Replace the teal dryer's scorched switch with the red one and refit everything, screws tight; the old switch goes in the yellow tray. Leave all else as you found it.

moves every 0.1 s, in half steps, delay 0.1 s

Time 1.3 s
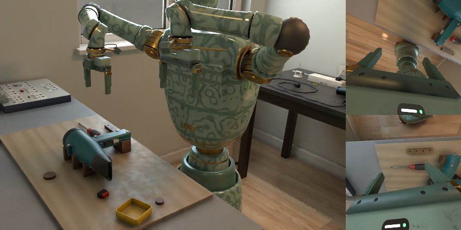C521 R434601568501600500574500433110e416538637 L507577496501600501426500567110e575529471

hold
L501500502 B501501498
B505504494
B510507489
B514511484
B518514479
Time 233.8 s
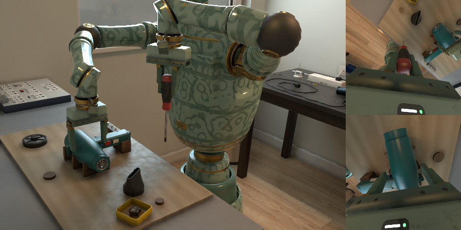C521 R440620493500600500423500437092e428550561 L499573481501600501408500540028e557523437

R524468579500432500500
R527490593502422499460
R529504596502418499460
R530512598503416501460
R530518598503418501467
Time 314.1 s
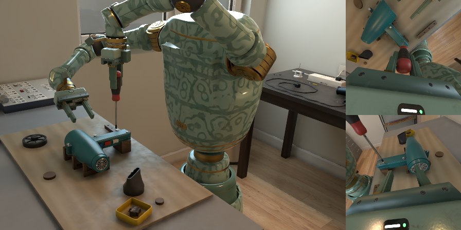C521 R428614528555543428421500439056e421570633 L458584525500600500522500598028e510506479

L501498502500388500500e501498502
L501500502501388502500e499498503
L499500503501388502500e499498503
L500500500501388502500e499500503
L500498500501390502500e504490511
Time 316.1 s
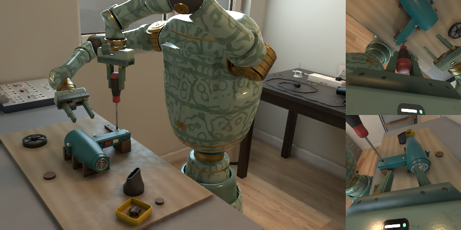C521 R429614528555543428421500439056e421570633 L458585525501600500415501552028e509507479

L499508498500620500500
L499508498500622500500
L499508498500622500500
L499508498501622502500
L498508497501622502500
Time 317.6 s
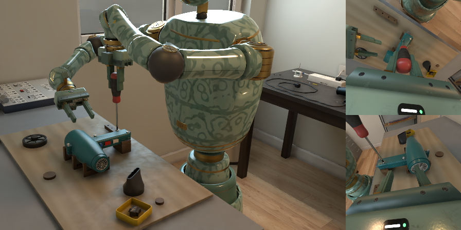C521 R429614528555543428421500439056e421570633 L458585525501600499572499431028e498549468

L498508501500622500500e500512500
L498508501500622500500e501508497
L497508499502620499500e501512497
L499508498502622499500e500514500
L500508500500622500500e500512500
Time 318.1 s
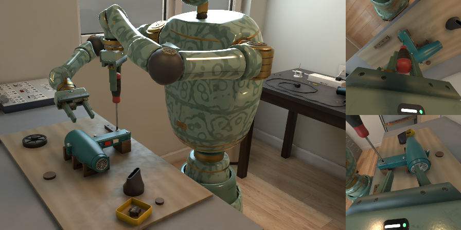C521 R429614528555543428421500439056e421570633 L457585525501600500470500405028e497550468

L500508500500622500500e500506500
L498508501500616500500e500506500
L499508498500584500500e500514500
L499506498499548503500e498516501
L499496498499522503500
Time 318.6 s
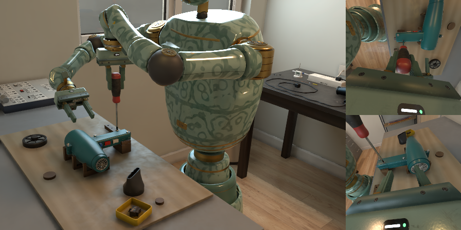C521 R429614529555543428421500439056e421570633 L457585525501600500406501467028e497551469

L499488498
L499486498
hold
hold
hold
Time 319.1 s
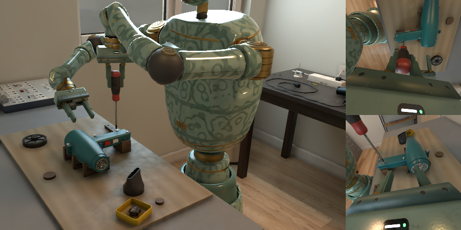C521 R428614528555543428421500439056e421570633 L457584525500600500404499473028e497550469

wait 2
L503498501500454500500
L504498503500406500500
L503498501501390502500
L502498499501390502500
L502498499501390502500e511458496
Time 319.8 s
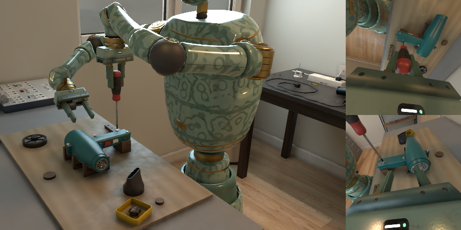C521 R428614528555543428421500439056e421570633 L457584525500600499432499426028e499542468

L502498499501388502500
L502498499501388502500
L503498498501388502500
L504498500501388502500
L503498501501390502500
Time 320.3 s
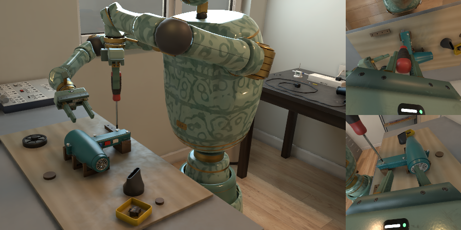C521 R429614528555543428421500439056e421570633 L458584525500600500530500405028e502529468

L503498501501390502500
L503498501501388502500
L503498501500388500500
L503498501502390499500e517446530
L501498502501390502500
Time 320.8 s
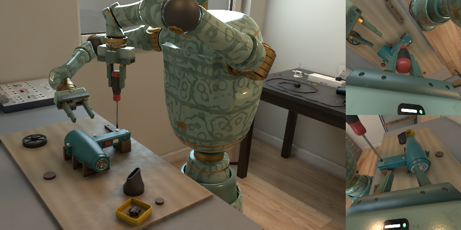C521 R429614528555543428421500439056e421570633 L458584525500600499598500479028e506516472

L501498502501390502500
L503498501501388502500e515464526
L503498501501388502500e507484512
L501500502501390502500e501498502
L501500502502390499500e498502501
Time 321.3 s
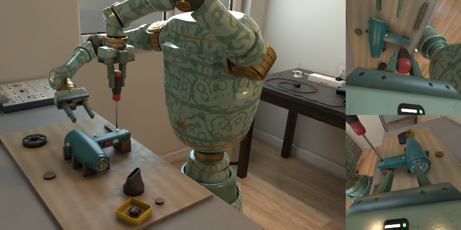C521 R429614528555543428421500439056e421570633 L459584525500600500567501574028e510505479

L501498502502390499500e499500503
L501498502501388502500e501498502
L500498500501388502500e501498502
L500500500501388502500e499502498
L500500500501390502500e496504497
